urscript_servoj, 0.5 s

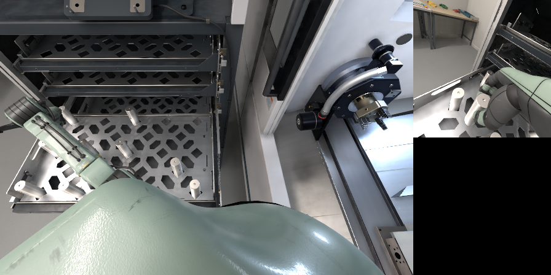R joints -99 47 67 -8 -77 34, -50 775 183, -21 4 -98, 35 94 -3, 30, tips 19 33 148, 31 81 150, 7 81 150, -13 52 67. Torso joints 658. Base. Head 45 57. Camera 79 52 811, 38 38 -84, 71 -71 0
servoj([-1.7365, 0.8142, 1.1640, -0.1471, -1.3491, 0.5851])
rq_move(190)
set_thumb([0.019, 0.033, 0.148])
set_index([0.031, 0.081, 0.150])
set_middle([0.007, 0.081, 0.150])
set_ring([-0.013, 0.052, 0.067])
set_torso([0.658])
set_base([0.000, 0.000, 0.0000])
set_head([0.7841, 0.9964])

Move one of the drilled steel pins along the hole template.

servoj([-1.8513, 0.7270, 1.3515, -0.1847, -1.5173, 0.5653])
rq_move(222)
set_thumb([0.022, 0.057, 0.141])
set_index([0.029, 0.070, 0.147])
set_middle([0.008, 0.068, 0.145])
set_ring([-0.013, 0.051, 0.067])
set_base([0.000, 0.000, -0.0001])
